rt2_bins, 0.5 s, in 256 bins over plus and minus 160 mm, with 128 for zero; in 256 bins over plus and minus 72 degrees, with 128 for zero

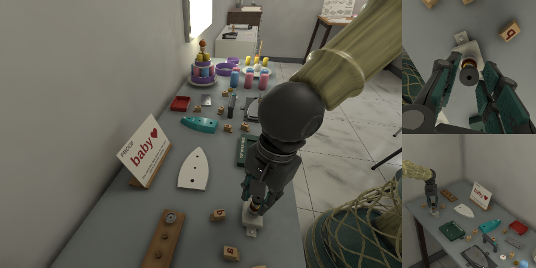R 754 -79 899, 0 0 -100, 46 -89 0, 33. Camera 921 113 1279, -14 -75 -65, -98 20 -2

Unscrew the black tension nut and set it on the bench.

0 128 128 128 127 128 128 255
